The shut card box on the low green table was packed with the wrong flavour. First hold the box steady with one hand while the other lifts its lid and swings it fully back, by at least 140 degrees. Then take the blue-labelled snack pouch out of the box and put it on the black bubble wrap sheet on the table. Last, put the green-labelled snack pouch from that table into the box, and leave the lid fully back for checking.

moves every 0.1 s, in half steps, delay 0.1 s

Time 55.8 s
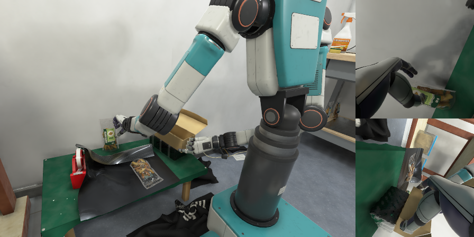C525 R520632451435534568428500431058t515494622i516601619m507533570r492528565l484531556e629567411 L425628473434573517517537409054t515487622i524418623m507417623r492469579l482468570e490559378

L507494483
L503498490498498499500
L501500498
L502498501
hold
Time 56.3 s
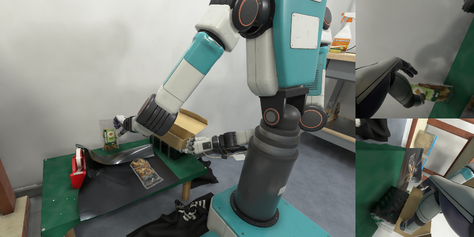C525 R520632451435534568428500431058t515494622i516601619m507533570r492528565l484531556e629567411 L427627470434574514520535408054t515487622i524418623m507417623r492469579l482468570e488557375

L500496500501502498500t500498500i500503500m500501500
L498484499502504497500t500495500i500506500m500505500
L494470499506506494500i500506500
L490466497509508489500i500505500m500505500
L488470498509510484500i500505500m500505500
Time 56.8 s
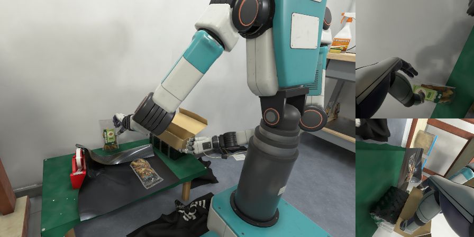C525 R520632451435534568428500431058t515494622i516601619m507533570r492528565l484531556e629567411 L426623470436575517518536409046t515483622i524423623m507421623r492469579l482468570e486555372

L485478498512514479500m500505500
L480486498512516475500t500499500i500504500m500504500
L478488494513516473500t500497500i500504500m500504500
L477488496513518473500t500495500i500504500m500504500
L480492495511518472500t499495500i500504500m500504500
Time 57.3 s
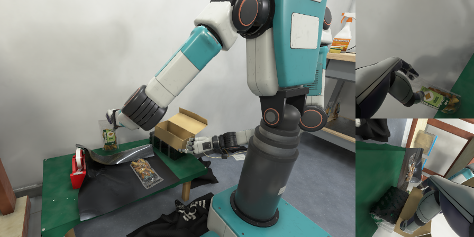C525 R520632451435534568428500431058t515494622i516601619m507533570r492528565l484531556e629567411 L422618470456584533515543411038t516481622i524429623m507428623r492469579l482468570e481550369

L477492496510516471500t499495500i500504500m500504500
L480496495509516473500t500495500i500504500m500504500
L481498496508516474500t500495500i500504500m500504500
L486500497505512480500t500495500i500504500m500504500
L489498499502508485500t500495499i500504499m500504500
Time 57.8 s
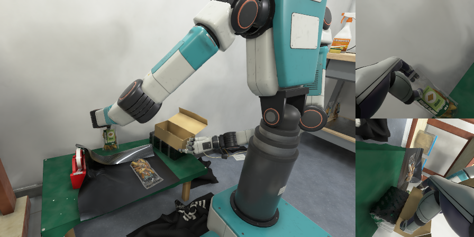C525 R520632451435534568428500431058t515494622i516601619m507533570r492528565l484531556e629567411 L418617469486588546512547413024t515474622i524435623m506434623r492469579l482468570e476548377

L496498500t500494499i500504499m500504500
Lt500495500m500504500
Lm500504500
Lt500496500m500505500
Lt500495500m500505500
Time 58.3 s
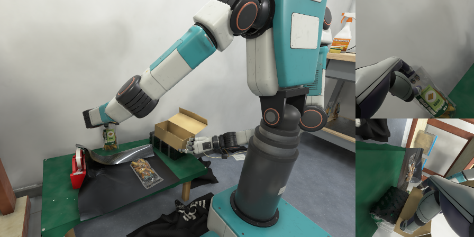C525 R520632451435534568428500431058t515494622i516601619m507533570r492528565l484531556e629567411 L417617469493588547513547413011t515467622i524440622m506440623r492469579l482468570e474546381

Lm500505500
Lt500495500m500505500
Lt500495500i500495501m500505500
Lt500495500m500505500
Lt500495500m500506500
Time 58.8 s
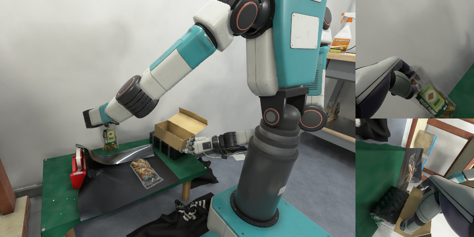C525 R520632451435534568428500431058t515494622i516601619m507533570r492528565l484531556e629567411 L417617469493588547513547413002t515461622i524440622m507447623r492469579l482468570e474546381

Lt500493499
Lm499503499
Lt500487495i499504499m499507496r500500498l500500499
Lt501480491i499508499m498512494r500501496l501501497
Lt502476487i499511497m498516491l502501496
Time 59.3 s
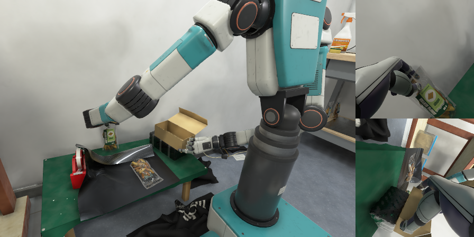C525 R520632451435534568428500431058t515494622i516601619m507533570r492528565l484531556e629567411 L417617469493588547513547413002t516459624i524436623m507447625r492469578l482468570e474546381

L500494500t501477488i499508498r500501496l502501496
L500476500r500501496l502501496
L501458498t499482491r500501496l501501496
L500446496r500501496l501501496
L503436495t498487493m500511494r500501496l501500497
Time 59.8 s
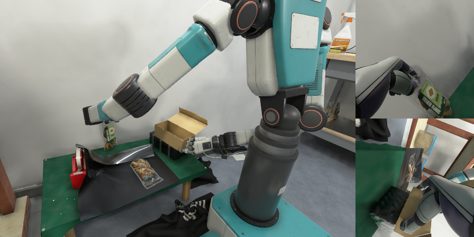C525 R520632451435534568428500431058t515494622i516601619m507533570r492528565l484531556e629567411 L417612469493588547513547413000t520450619i524435623m505452623r492471573l484470563e472544377

L504418493r500501496l500500497
L509406492r500501496
L523402492502498501500r500501496l500500498
L541408500503492499500r500500496l500499499
Rt502515502i499491502 L567422512504486500500l500499499
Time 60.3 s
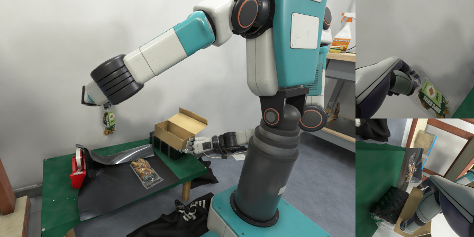C525 R520632451435534568428500431058t515494622i516601619m507533570r492528565l484531556e629567411 L419590467492588547513547413000t522450619i524436623m505457621r492472568l484470559e465528361

L588442522506482501500l500499499
L601458525506480501500r500500497
L603470526504478500500e484466507
L605480522503478499500r500499498e494500515
L606488521502480501500e505532516
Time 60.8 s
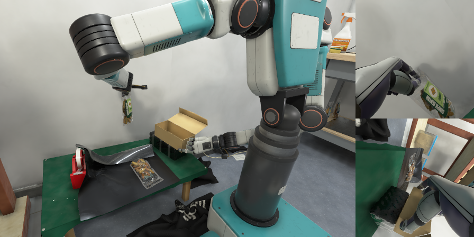C525 R520632451435534568428500431058t515494622i515601619m507533570r492528565l484531556e629567411 L443575472483586548528551419000t522450619i524436623m505457620r492472564l483469557e460511356

L607496519502482501500e511554522
L607498519502484501500m500503498e517568530
L607500519500484500500
Rt501515501i501492502 L601500516500484500500
L591502514500486500500
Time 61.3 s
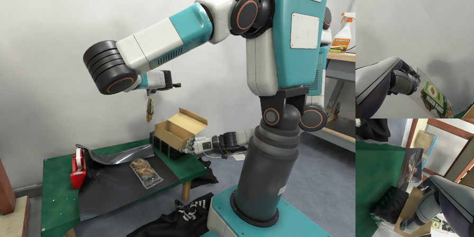C525 R520632451435534568428500431058t515494622i515601619m507533570r492528565l484531556e629567411 L472573477475585545542552426000t522448619i524434623m505464616r492471564l483469556e463526363

L574502512500488500500
L554502510500492500500e531550531
L536500506500494500500e518530524
L517500503
hold
